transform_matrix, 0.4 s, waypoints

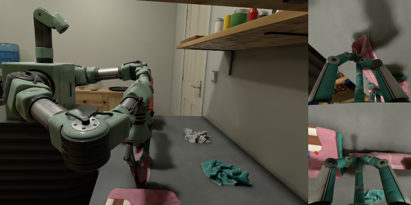R 397 -228 89, 0 0 -100, 54 84 0, 5, tips 0 -17 144, 11 5 145, -1 -1 144. L 419 -62 90, 0 0 -100, 100 -5 0, 6, tips 0 -2 144, 14 -8 144, -14 -8 145. Base. Camera 386 -898 443, 10 98 -20, 100 -9 4
right matrix: -0.842 0.539 -0.001 0.397 0.539 0.842 0.001 -0.228 0.002 0.000 -1.000 0.089; gripper: 0.005; thumb: 0.000 -0.017 0.144; index: 0.011 0.005 0.145; middle: -0.001 -0.001 0.144
left matrix: 0.053 0.999 -0.002 0.419 0.999 -0.053 0.004 -0.062 0.004 -0.002 -1.000 0.090; gripper: 0.006; thumb: 0.000 -0.002 0.144; index: 0.014 -0.008 0.144; middle: -0.014 -0.008 0.145
base: 0.000 0.000 0.000

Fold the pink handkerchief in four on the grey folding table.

right matrix: -0.857 0.515 0.000 0.395 0.515 0.857 -0.002 -0.228 -0.001 -0.001 -1.000 0.129; gripper: 0.002; thumb: 0.000 -0.010 0.141; index: -0.003 -0.002 0.137; middle: 0.012 -0.007 0.135
left matrix: -0.010 1.000 -0.002 0.402 1.000 0.010 0.004 -0.061 0.004 -0.002 -1.000 0.130; gripper: 0.000; thumb: 0.000 -0.013 0.137; index: 0.000 0.000 0.135; middle: 0.004 0.002 0.135
